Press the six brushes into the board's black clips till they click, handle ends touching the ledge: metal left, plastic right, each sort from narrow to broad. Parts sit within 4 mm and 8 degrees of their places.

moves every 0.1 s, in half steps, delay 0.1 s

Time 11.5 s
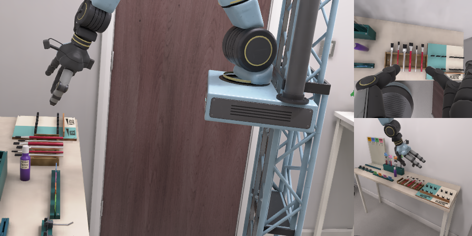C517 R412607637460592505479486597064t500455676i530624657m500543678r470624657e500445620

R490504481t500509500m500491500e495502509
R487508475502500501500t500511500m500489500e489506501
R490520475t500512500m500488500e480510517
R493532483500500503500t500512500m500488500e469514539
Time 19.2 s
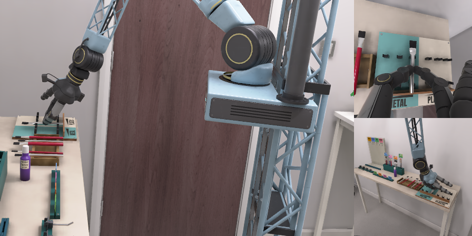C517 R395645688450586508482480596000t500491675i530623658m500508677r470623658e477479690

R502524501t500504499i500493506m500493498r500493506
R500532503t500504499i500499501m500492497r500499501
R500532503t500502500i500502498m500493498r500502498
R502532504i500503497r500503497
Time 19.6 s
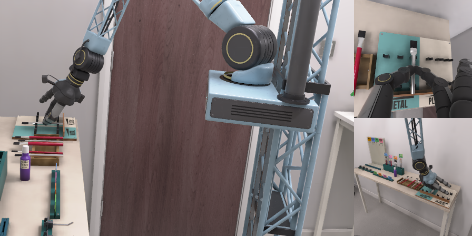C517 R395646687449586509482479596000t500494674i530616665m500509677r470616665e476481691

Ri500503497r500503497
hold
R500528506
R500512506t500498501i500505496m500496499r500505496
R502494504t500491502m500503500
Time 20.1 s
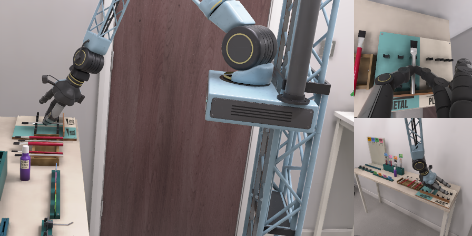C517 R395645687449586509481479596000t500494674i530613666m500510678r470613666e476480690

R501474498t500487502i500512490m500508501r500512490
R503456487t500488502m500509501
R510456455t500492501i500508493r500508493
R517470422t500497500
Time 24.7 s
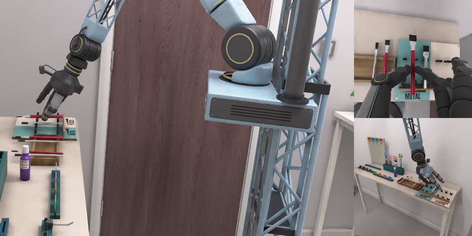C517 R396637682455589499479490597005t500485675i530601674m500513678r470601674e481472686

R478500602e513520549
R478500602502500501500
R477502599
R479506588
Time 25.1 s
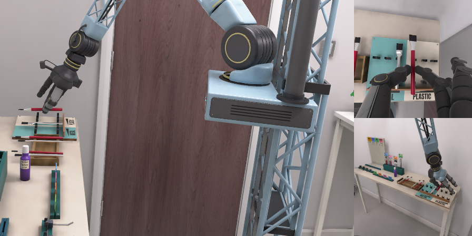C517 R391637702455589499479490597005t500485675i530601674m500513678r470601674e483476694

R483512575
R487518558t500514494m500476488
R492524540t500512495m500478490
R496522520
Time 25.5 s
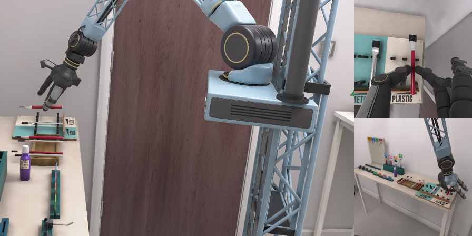C517 R388640717455589499479490597005t500485675i530601674m500513678r470601674e484482703

R499516507
R499508502
hold
hold
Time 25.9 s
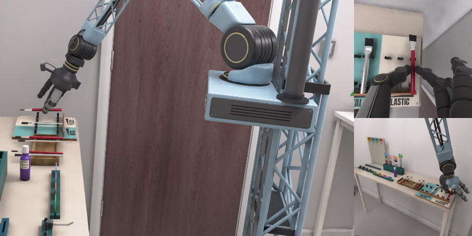C517 R387643718455589500479490597005t500485675i530601674m500513678r470601674e483486706

hold
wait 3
R502508501499502502500t500506498m500489496
R503516503500504503500t500501500m500499500
R506518502499506504500t500499500m500501500
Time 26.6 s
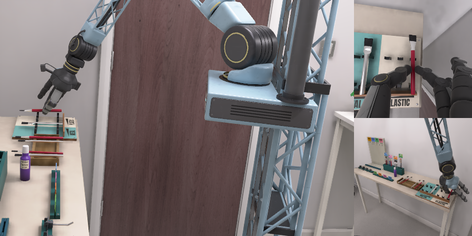C517 R388645719454589500481490598006t500485676i530601674m500514679r470601674e483488707

R506514500499506504500
R506508502t500499499m500500499
R503502500t500499499m500500499
R503500500t500496499m500503499
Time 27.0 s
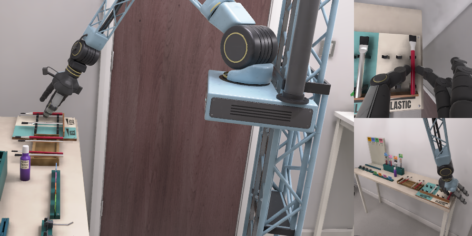C517 R389647719452588501484490598009t500483675i530601674m500515679r470601674e484489709

Rt500495500m500503500
R500498500t500497500i500504497m500503500r500504497
R498494499t500500501i500524483m500498500r500524483
R500488500t500503501m500495500
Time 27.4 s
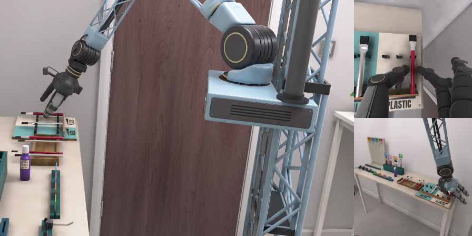C517 R389646719452588501484490598015t500479675i530608670m500518678r470608670e485489709

R502482501
R502486501t500505500m500495500
R500494500t500505500m500494500
Rt500505500m500494500
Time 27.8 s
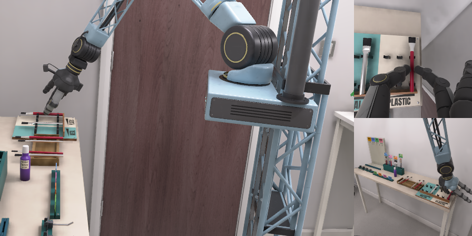C517 R389644719452588501484490598004t500484676i530624657m500512678r470624657e486487709

R500502500t500505500m500495500
R500504500t500505500
R500506500t500501500m500498499
R500510500t500508497i500498502m500487494r500497502
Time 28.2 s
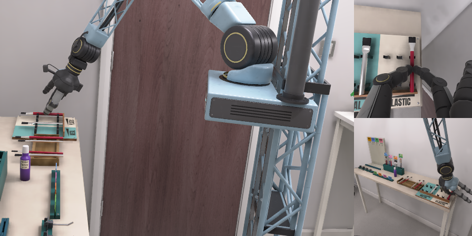C517 R389645719452588501484490598000t500488676i530624657m500508679r470625657e485487709

R500516500t500505498i500493506m500490496r500493506
R500524500i500494505r500493506
R502532501i500497503r500493505
R502532501i500498501r500497502
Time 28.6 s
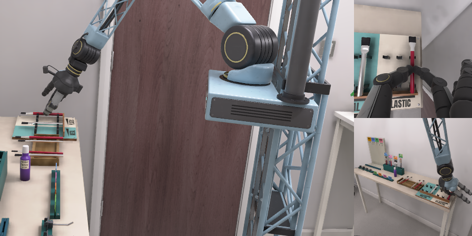C517 R389645719451587501484490598000t500489675i530619662m500508678r470618663e485488710

R502532501
hold
Ri500499500r500501499
R502528501t500503499m500493498
R502514501t500501500i500501500m500498500
R501494498t500499500i500501500m500501500r500500501
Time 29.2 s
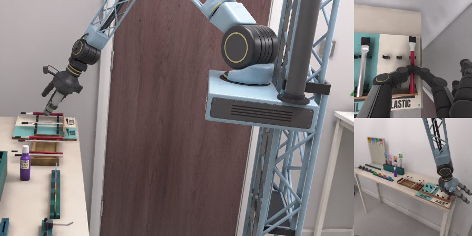C517 R389646719451587501484490598000t500489675i530616663m500508678r470616664e485489710

R502474494
R505458485t500499500
R511458454t500495500i500503498m500505500r500502498
R517472419501500498500t500494500i500505496m500506500r500505496
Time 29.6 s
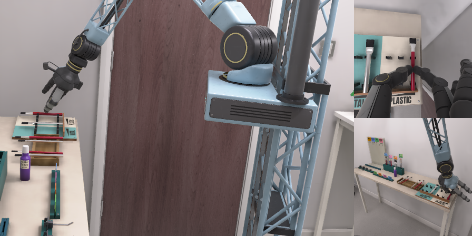C517 R390639717452588501484490598000t500487675i530618663m500509678r470617664e487481705

R521486399504498498500t500496500i500505496
R524496393505498497500i500503497m500503500r500508493
R524500393504500495500i500504497r500505496
R522500392504500495500m500501500r500504497e473474421
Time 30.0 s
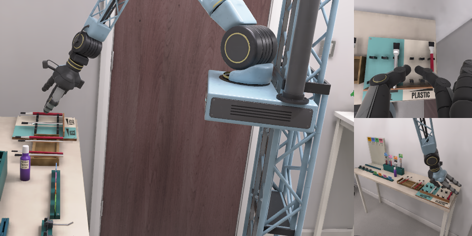C517 R394637695453588503483488598009t500483675i530622660m500515678r470622660e482473690

R523500391504498495500
R524500393504498495500
R524502393505498494500
R524502393507498495500t500499501
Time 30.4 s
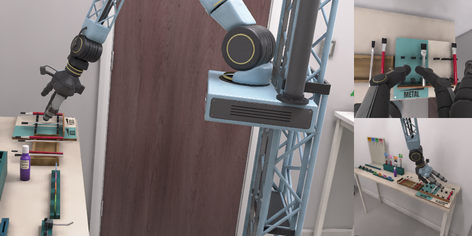C517 R399636674455589505482485597009t500483675i530624657m500515678r470624658e479470677

R521504402505498497500
R518510418504500495500
R515518437504500495500
R509524453505498497500
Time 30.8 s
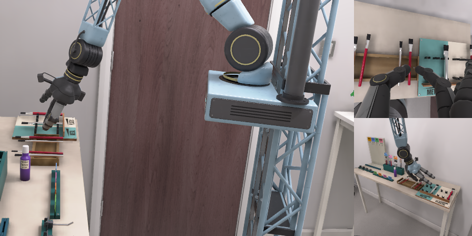C517 R404638653458590508480482596010t500482676i530625657m500516678r470624658e473467657

R504522474
R502516491503500497500
R501510498501500498500
hold
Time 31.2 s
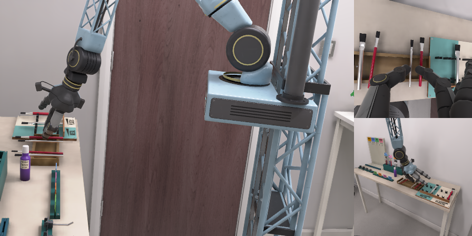C517 R405642647460591511479480596011t500482676i530625657m500516678r470624658e469470649

hold
R500498500
hold
hold
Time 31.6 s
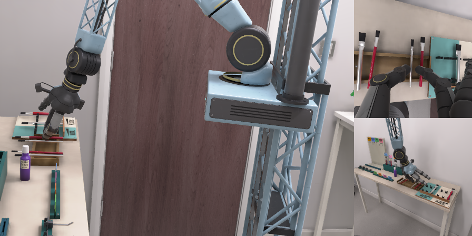C517 R405642647459591511479480596011t500482676i530625657m500516678r470624658e469470649

hold
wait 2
R500514500502498504500
R500526500503498508500
R499530502505498510500e477534538
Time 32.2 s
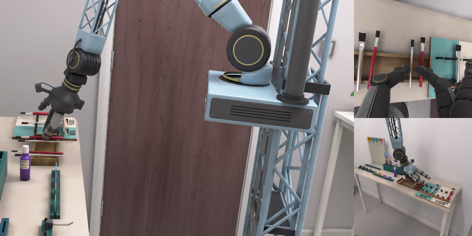C517 R405644647458590511479478595011t500482676i530625657m500516678r470624658e467473652

R498524499505498510500
R498516499502498507500
R498510499t500503500m500499500
R498504499t500506500m500495500
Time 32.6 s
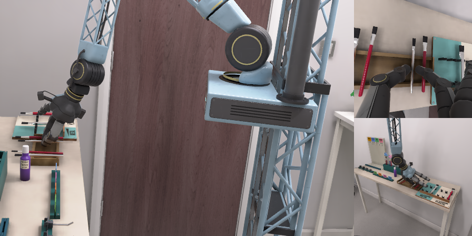C517 R404649647453587513479475594011t500482676i530625657m500516678r470624658e464477656

hold
R497500500t500506500m500495500
Rt500505498i500499501m500493497
R500492500t500515492i500494505m500476488r500498502
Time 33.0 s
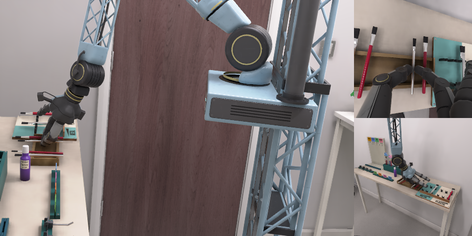C517 R404649646452587513479475594003t500487677i530625657m500513679r470624658e464478657

R500480500t500524486i500493506m500462477r500494505
R500462506t500527485i500492506m500459474r500491508
R497450516i500492506m500459474r500491507
R489452546i500492506r500492506
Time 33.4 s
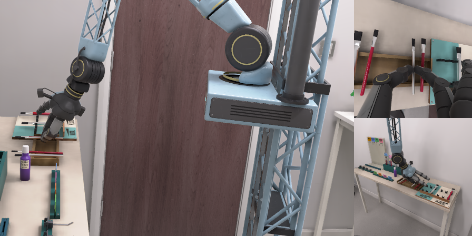C517 R404643647452587513479475594000t500489675i530617663m500511678r470617664e469471655

R481464574i500492505r500494504
R478484584i500492505
R481504576i500492505
R486520559502502501500i500492505r500502498
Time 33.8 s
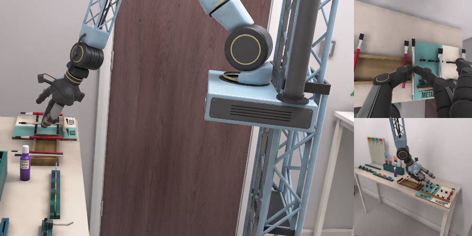C517 R400637662452587513479475594000t500489675i530607670m500511678r470605672e473469663

R490528542i500492505
R493524520i500493503
R499518507500500500500
R500508500
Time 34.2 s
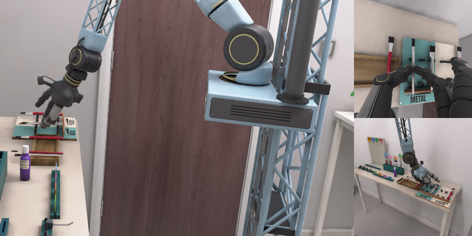C517 R398642670452587513480474595000t500489675i530599675m500511678r470602674e471473668

Ri500498501
hold
hold
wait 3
R500508500500502500500t500513494m500478489r500503498
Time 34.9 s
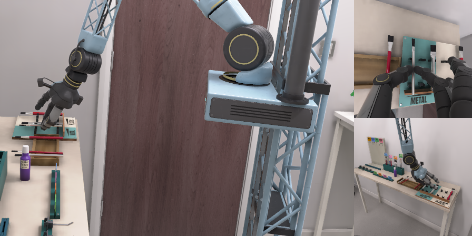C517 R398643670452587513480474594000t500489675i530595676m500511678r470602674e470474669

R501518498499504502500t500501500m500499500r500501500
R503520500500506503500t500499500m500501500e491520519
R504514501500506503500r500501499e494514516
R504508501t500499499
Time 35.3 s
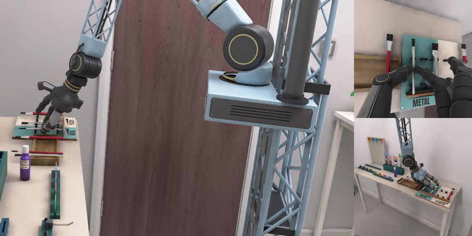C517 R398647670452586515484474595003t500487676i530595676m500513678r470602674e468478671

R504504501t500499499i500502499m500500499
Rt500495499i500506497m500504499r500505497
R501498498t500495500
R500498497m500503500
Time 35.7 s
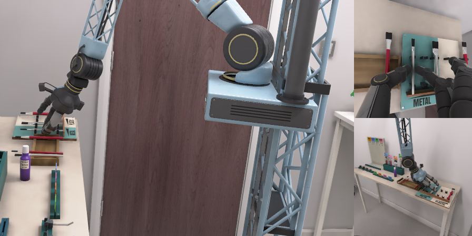C517 R399647670451586515484474595008t500484675i530598675m500515677r470604673e468478672

R500496497t500500501i500526483m500500501r500520485
R500488500t500503501m500497501
R500482503m500496501
R500484506t500504500m500495500
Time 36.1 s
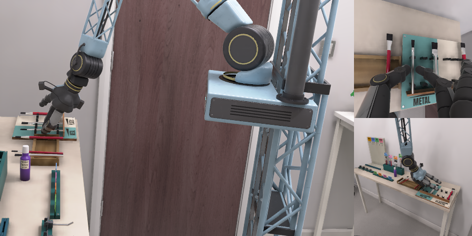C517 R399645670451586515484474595007t500484676i530623659m500515678r470623659e470476671

R499492507t500505500m500494500
R499498507t500505500m500494500
R500502506t500505500m500495500
R500506503t500506497i500499501m500489495r500499500
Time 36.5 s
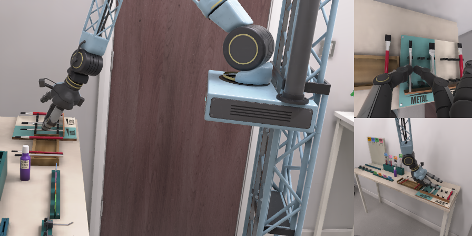C517 R399644671451586515484474595000t500488676i530624657m500510679r470624658e470475671

R500510500t500510495i500493506m500483492r500493506
R500514500t500511496m500483492r500490508
R500520500t500505498i500492506m500490496r500488509
R500528503t500505498i500492506m500489495r500494504
